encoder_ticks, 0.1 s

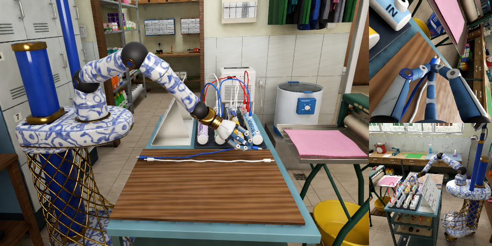R joints 34 64 33 91 20 -27 17, 758 -119 867, 81 -10 -57, 13 -93 35, 1, tips 0 -8 148, 5 4 147, -8 7 148. Torso joints 564. Base. Camera 582 -1065 1345, -8 93 -37, 100 7 -4
2433,2779,2427,3085,2271,1741,2243,1,0,-8,148,5,4,147,-8,7,148,564,0,0,2048

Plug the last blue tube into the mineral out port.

2491,2642,2435,3162,2393,1926,2291,0,0,0,144,-3,-2,142,1,-1,142,564,0,0,2048
